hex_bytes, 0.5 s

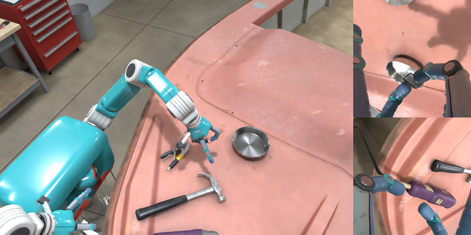R -257 727 177, 42 88 22, 91 -40 -13, 29, tips 0 -21 111, 96 0 109, 0 21 111, -97 0 108. L 121 735 468, 51 86 -5, -86 51 -2, 9, tips 0 11 111, 82 0 119, 0 -11 111, -81 0 120. Camera 2170, 0 79 62, 100 0 0

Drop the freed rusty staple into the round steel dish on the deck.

800800800800800800C5680080080080080080080080080080080080061D47BBE090E80C8A0FFF800800800800800800800800800800800800
